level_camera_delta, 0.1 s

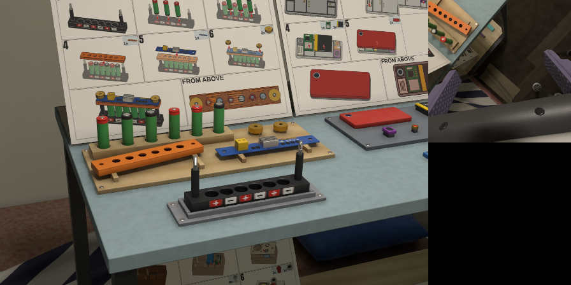R -347 128 762, 43 89 -15, -28 -3 -96, 110. Base. Camera 438, 1 41 91, 100 -1 0

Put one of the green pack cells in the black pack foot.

R503502501500500500500 B537493500
